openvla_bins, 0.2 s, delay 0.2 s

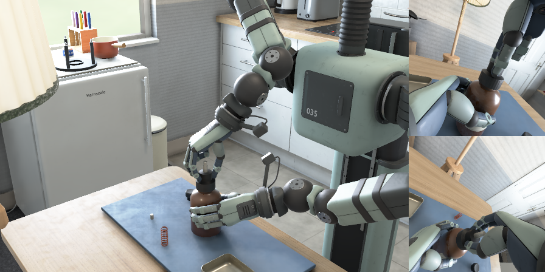R 3 81 974, 2 91 40, -98 8 -15, 19, tips 13 24 104, 20 55 105, 6 56 105, -8 35 48. L 4 150 1006, -70 6 71, 67 -30 68, 60, tips 13 -5 105, 18 -78 105, 3 -78 106, -10 -77 102. Base. Camera 1417, 0 -91 -40

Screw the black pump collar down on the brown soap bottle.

127 128 128 128 129 128 13 128 128 128 128 128 128 128 128 128 128 128 128 128 128 129 128 128 128 144 128 128 128 128 128 128 128 128 128 128 128 128 128 128 128
